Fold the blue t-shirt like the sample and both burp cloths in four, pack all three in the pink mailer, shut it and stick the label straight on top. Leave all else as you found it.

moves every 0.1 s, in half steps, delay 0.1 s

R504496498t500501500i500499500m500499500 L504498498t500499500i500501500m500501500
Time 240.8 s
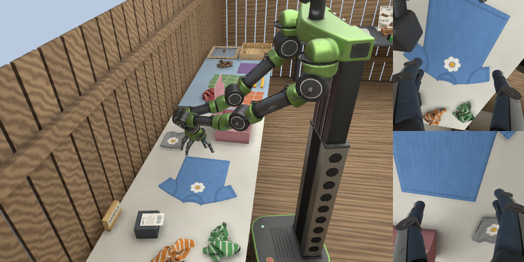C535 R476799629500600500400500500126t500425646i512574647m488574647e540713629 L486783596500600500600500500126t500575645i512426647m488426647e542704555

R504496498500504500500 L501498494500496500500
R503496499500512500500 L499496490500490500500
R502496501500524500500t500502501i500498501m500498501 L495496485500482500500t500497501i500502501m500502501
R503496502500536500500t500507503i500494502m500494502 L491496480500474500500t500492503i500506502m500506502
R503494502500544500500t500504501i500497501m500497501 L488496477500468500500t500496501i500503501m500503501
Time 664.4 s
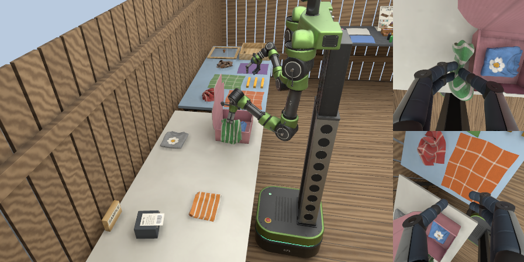C535 R591763812466592517591528529040t500471646i512528646m488528647e636750729 L537780669478597505525501597000t500507641i512491645m488489645e608755597

L517506545493498503500
L517506545493500503500
L516506547493500503500
L514506546493500503500m500515493
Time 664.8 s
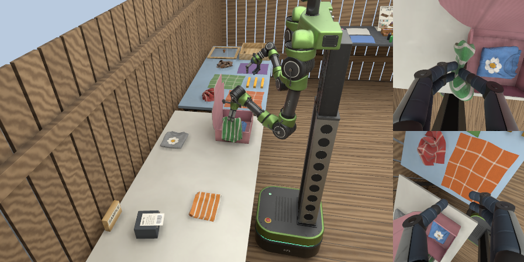C535 R591763812466592517591528529040t500471646i512528646m488528647e636750729 L539782678476597500524506597000t500507641i512491645m488489645e605754601

L514506546493500500500
L514508546493498500500
L515508544492498502500
L515510544493498503500
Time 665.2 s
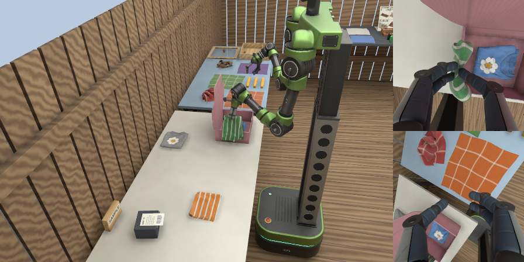C535 R591763812466592517591528529040t500471646i512528646m488528647e636750729 L541783686476597495523510597000t500507641i512491645m488489645e602754607

L516510543493500503500
L515512542493500503500
L515514542492500502500
L512518542492500502500
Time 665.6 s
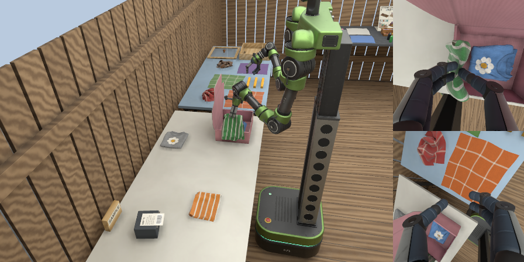C535 R591763812466592517591528529040t500471646i512528646m488528647e636750729 L543786693474596491523515596000t500507641i512491645m488489645e600752612

L513520541492500502500
L513522541493498503500t500484492
L514524539493498503500
L515526542493498503500
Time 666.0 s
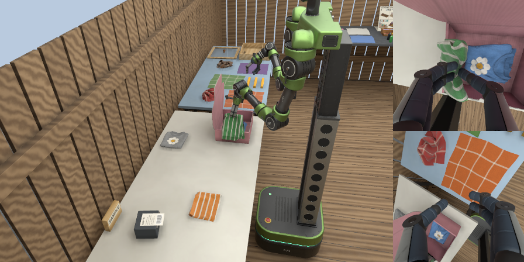C535 R591763812466592517591528529040t500471646i512528646m488528647e636750729 L545789700473595486522520595000t500507641i512491645m488489645e598751618

L514526539492500502500m500516493
L514526539i500515493
L512526538495500501500
L512526538
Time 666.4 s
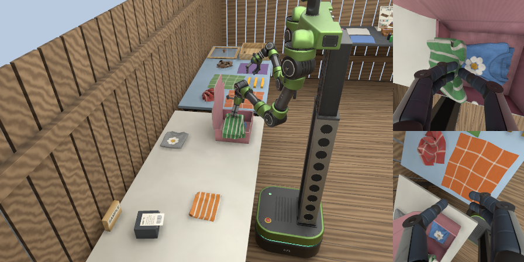C535 R591763812466592517591528529040t500471646i512528646m488528647e636750729 L547794707472594482522524595000t500507642i512491645m488489645e597749624

L512526538
L511526535499500502500
L513528536
L511528535
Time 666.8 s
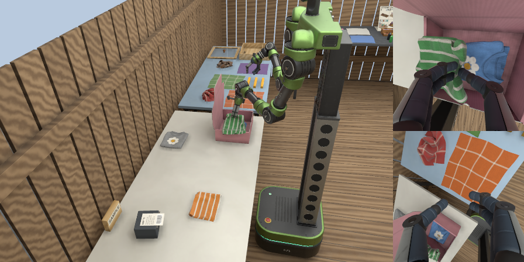C535 R591763812466592517591528529040t500471646i512528646m488528647e636750729 L549799713472594481521526594000t500507642i512491645m488489645e596747629

L511530535500500500500
L511530535
L513530533500500500500
L511530532503500499500
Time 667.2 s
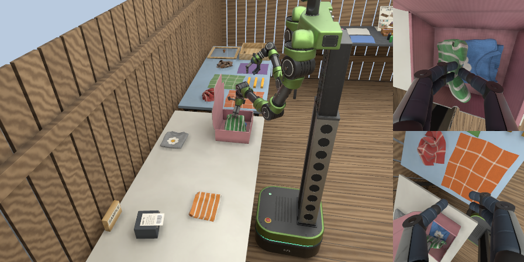C535 R591763812466592517591528529040t500471646i512528646m488528647e636751729 L550804720472594480521526594000t500507642i512491645m488489645e595744634

L511530532505500499500
L511532532508500498500
L511532532508500498500
L510534530508502498500
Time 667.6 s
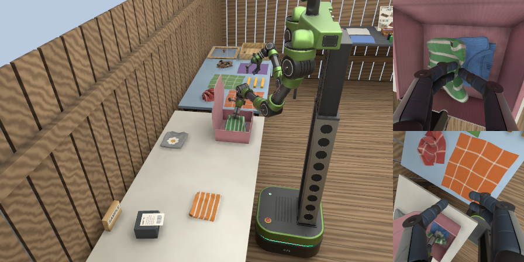C535 R591763812466592517591528529040t500471646i512528646m488528647e636751729 L552810725473595483521523595000t500507642i512491645m488489645e595742638

L509534527508502498500
L509538524511502497500
L507538519514502497500
L507534516514502497500
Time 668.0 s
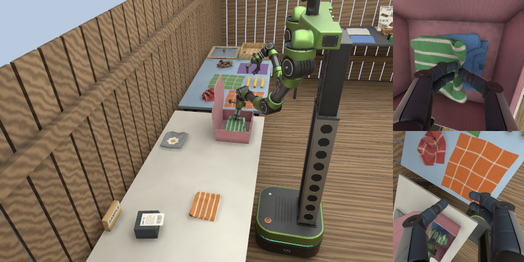C535 R591763812466592517591528529040t500471646i512528646m488528647e636751729 L553816730474596488523518596000t500507642i512491645m488489645e594740641

L504526509511500497500
L504516505
hold
hold
